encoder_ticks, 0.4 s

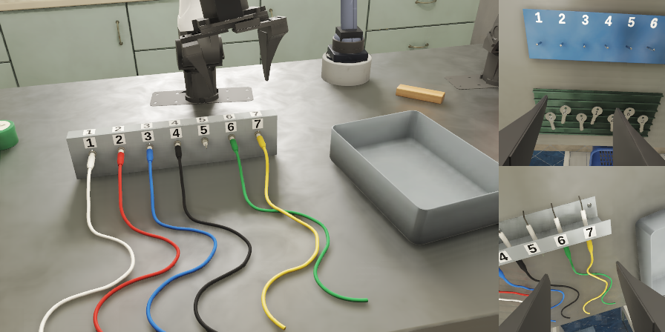R joints 8 -6 108 65 82 3, 309 -237 980, 20 17 -96, -12 98 15, 75. L joints 1 22 80 76 91 -1, 397 295 961, 3 1 -100, 4 100 1, 75. Camera 927 -259 1225, -85 5 -53, 7 100 -3
2142,1978,3276,2790,2980,2087,75,2064,2304,2953,2913,3080,2038,75

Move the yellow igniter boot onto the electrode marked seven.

2142,1978,3276,2797,2980,2085,74,2064,2304,2953,2913,3080,2038,75
